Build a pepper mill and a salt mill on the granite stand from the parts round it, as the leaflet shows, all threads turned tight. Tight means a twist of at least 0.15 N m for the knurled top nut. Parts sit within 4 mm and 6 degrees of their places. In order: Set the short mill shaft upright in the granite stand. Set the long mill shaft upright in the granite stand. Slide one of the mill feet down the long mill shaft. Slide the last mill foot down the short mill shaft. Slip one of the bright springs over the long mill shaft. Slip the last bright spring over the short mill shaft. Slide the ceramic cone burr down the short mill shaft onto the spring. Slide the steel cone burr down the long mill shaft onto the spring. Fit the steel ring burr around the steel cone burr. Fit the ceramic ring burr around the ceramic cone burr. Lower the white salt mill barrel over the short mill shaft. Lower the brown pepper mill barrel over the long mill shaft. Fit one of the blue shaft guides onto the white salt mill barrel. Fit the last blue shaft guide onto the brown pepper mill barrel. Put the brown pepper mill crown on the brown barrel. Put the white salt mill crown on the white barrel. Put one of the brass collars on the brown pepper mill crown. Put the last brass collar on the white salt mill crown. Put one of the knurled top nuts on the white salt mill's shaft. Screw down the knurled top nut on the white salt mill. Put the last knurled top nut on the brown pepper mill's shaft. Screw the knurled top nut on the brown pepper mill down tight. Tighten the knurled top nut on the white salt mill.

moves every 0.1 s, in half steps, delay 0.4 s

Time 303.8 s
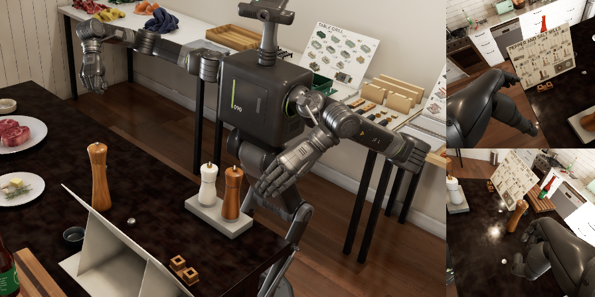C533 R406693633525597499495500400015t517526607i518568607m506544574r490540566l479539560e433676717 L540685503474592528575501566096t515512623i521394624m504394625r487393622l472396602e637677532

L422504574481534494500e421486462
L429498571481532494500e421476468
L443500567479530495500e430472476
Re501500502 L453500559478528493500e437466482
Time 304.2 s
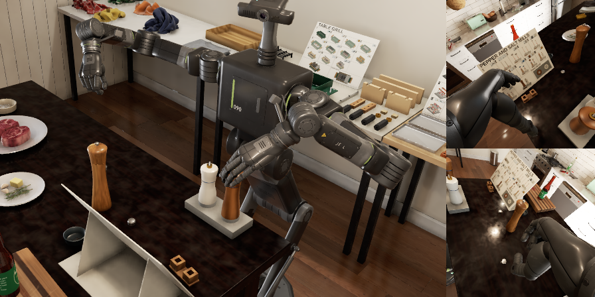C533 R406694633525597499495500400015t517526607i518568607m506544574r490540566l479539560e433677716 L518689518484595526591504541096t515512623i521394624m504394625r487393622l472396602e617683519

Re499506498 L463502551480524492500e444468486
Re501500502 L469498545481520494500e452466491
Re499500498 L479502537483516495500e462472494
L485500529488512496500e472476497
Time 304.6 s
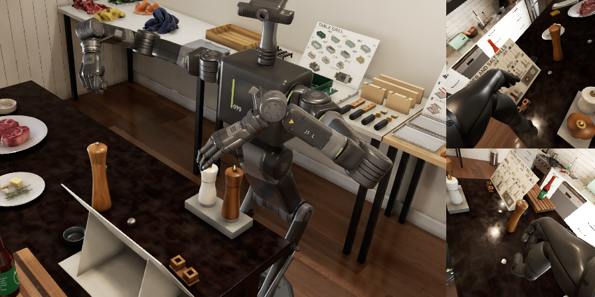C533 R406694633525597499495500400015t517526607i518568607m506544574r490540566l479539560e433677716 L506690531494599514598503520096t515512623i521394624m504394625r487393622l472396602e602677513

L491500518490508497500e478482499
Re503490503 L495500510e487490500
L499498504498502501500
hold
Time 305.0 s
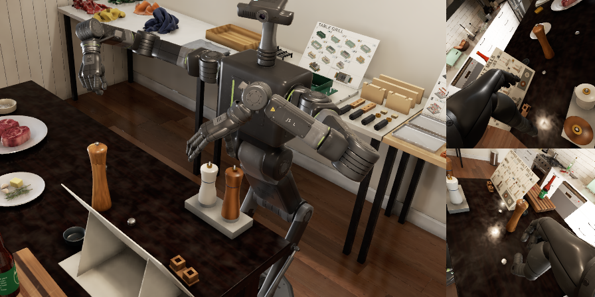C533 R406694633525597499495500400015t517526607i518568607m506544574r490540566l479539560e433677716 L501690539499600503600500508096t515512623i521394624m504394625r487393622l472396602e593671512

hold
hold
hold
hold
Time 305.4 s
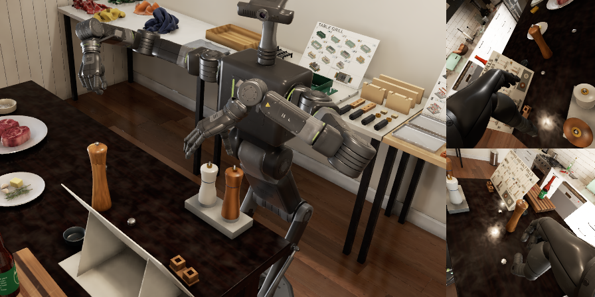C533 R406694633525597499495500400015t517526607i518568607m506544574r490540566l479539560e433676716 L500690540500600500600500506096t515512623i521394624m504394625r487393622l472396602e592669512

L504496499
L505496496
hold
hold
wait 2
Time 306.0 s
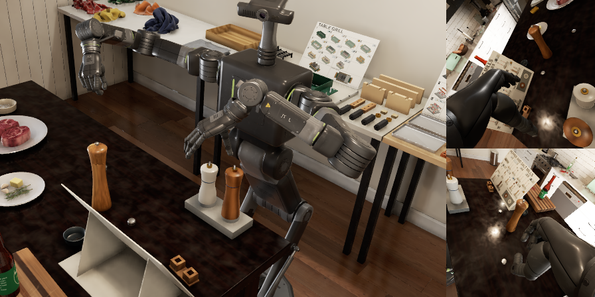C533 R406694633525597499495500400015t517526607i518568607m506544574r490540566l479539560e433676716 L500690540500600500600500506096t515512623i521394624m504394625r487393622l472396602e592669512

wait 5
Li501500500r500505501
Lm501500500r500528499l501515506
Li502500500m502500500r501560478l505546502
Lr502558452l507562477
Lr504532448l506545454
Lr502506468l503516461
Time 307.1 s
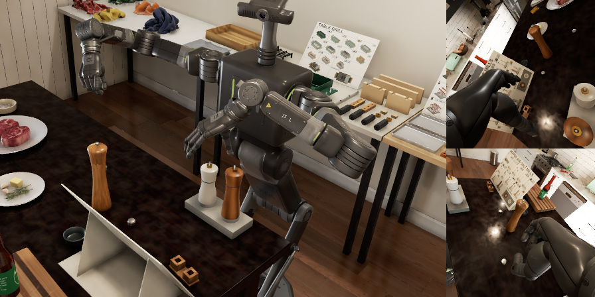C533 R406694633525597499495500400015t517526607i518568607m506544574r490540566l479539560e433676716 L500690540500600500600500506096t515512623i522395624m504394625r487397622l472396603e592669512

Ll500501479
Lr500500498l501500494
L500502500t500496501i500507501m500504500r500500499l501500497
L496508501t500490501i500513501m500510500
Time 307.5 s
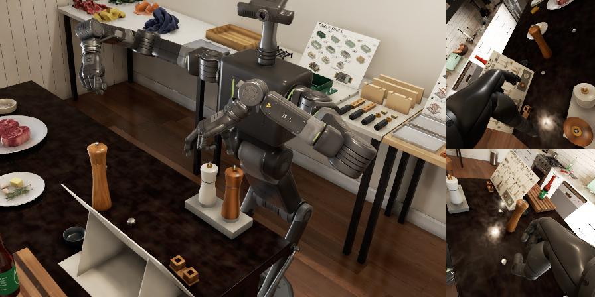C533 R406694633525597499495500400015t517526607i518568607m506544574r490540566l479539560e433676716 L500690540500600500600500506096t515512623i523394624m506394625r490460569l478462567e592669512

L486518503500502500500t500489501i501514501m500512500
L472532505500504500500t500487500i501511500m500512500
L456548509500506500500t500488500i500511500m500512500
L444566511500508500500t500488500i500511500m500512500
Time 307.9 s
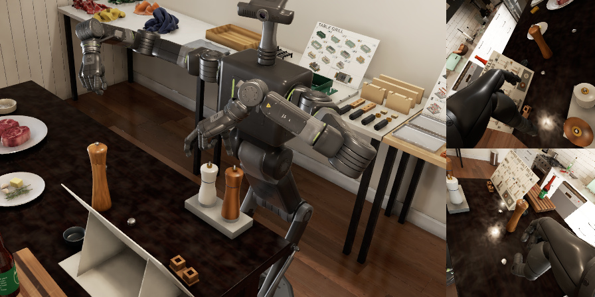C533 R406694633525597499495500400015t517526607i518568607m506544574r490540566l479539560e433676716 L500690540500600500600500506096t515510624i523399625m506396625r490460566l479461560e592670512

L433576515500510500500t500487500i500511500m500512500
L429582516501510502500t500489500i500511500m500512500
L427584515501510502500t500490500i500505500m500507500
L427586515499510503500t500498500i500504500m500505500e437536507
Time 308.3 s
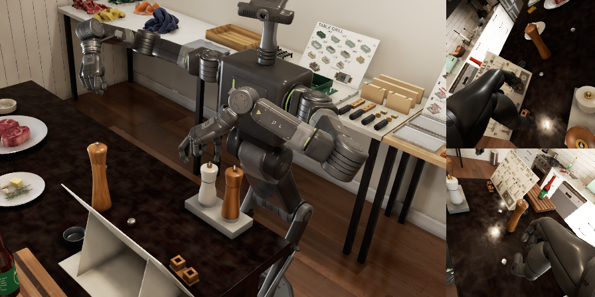C533 R406694633525597499495500400015t517526607i518568607m506544574r490540566l479539560e433676716 L491700542500600500600500502061t515492624i524418626m506415625r490460566l479461560e584674511

L427584515499510503500t500498500m500503500e434540512
L429584516499512503500t500498499i500503499l500500499e436544516
L427584517501512502500t499500500i500500499e433546521
L427586515498510501500t500498500i500501500m500501500e432540524
